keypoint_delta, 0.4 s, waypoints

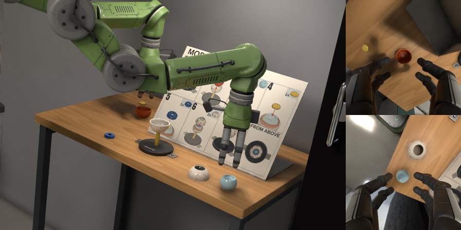R 230 574 1357, 0 100 0, 14 0 99, 45, tips 18 -31 147, 18 31 147, -18 31 147, -18 -31 147. L -12 571 1808, 0 100 0, 20 0 -98, 58, tips 18 37 147, 18 -37 147, -18 -37 147, -18 37 147. Base. Camera 667, 5 33 94, 99 -14 0

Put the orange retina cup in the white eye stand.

R500500500499500495501500504t500499501i500500500m500500500r500500500 L503510500498499509501499493t500495499i500507499m500507499r500493499 B500500500
